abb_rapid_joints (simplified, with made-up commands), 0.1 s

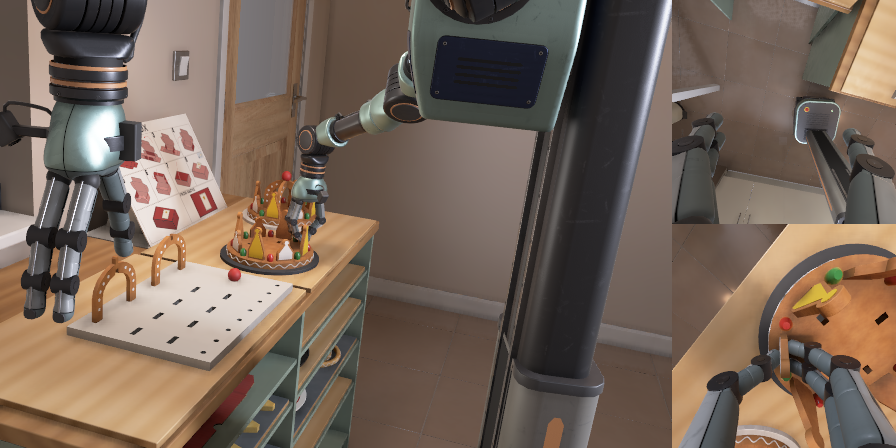R joints 2 52 42 64 -63 -77, 316 -682 63, 4 3 -100, 81 58 5, 3, tips 0 -10 145, 12 11 146, -12 9 147. L joints -33 137 127 -73 37 -47, 387 343 344, 0 0 -100, 0 -100 0, 126, tips 0 75 145, 12 -74 147, -12 -74 147. Torso joints 896. Base. Camera 144 881 573, 6 -96 -29, -99 -9 10
T_ROB_R: MoveAbsJ [2.3,51.7,42.2,63.6,-63.4,-77.0], v10, fine, tool0;
T_ROB_R: g_MoveTo 3.1;
T_ROB_R: Set_thumb [0.0,-10.4,145.3];
T_ROB_R: Set_index [11.5,10.6,145.9];
T_ROB_R: Set_middle [-11.5,9.0,147.2];
T_ROB_L: MoveAbsJ [-32.7,136.9,126.6,-73.4,36.8,-47.2], v10, fine, tool0;
T_ROB_L: g_MoveTo 126.1;
T_ROB_L: Set_thumb [0.0,75.1,145.4];
T_ROB_L: Set_index [11.5,-74.1,146.5];
T_ROB_L: Set_middle [-11.5,-74.1,146.5];
Set_torso [895.5];
Set_base [0.0,0.0,0.0];

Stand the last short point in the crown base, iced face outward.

T_ROB_R: MoveAbsJ [2.8,51.5,41.6,63.4,-63.3,-77.3], v30, fine, tool0;
T_ROB_R: g_MoveTo 4.2;
T_ROB_R: Set_thumb [0.0,-12.4,145.3];
T_ROB_R: Set_index [11.5,11.6,145.9];
T_ROB_R: Set_middle [-11.5,11.0,147.2];
T_ROB_L: MoveAbsJ [-32.7,137.1,126.6,-73.3,36.7,-47.2], v10, fine, tool0;
Set_base [0.0,-0.1,0.0];
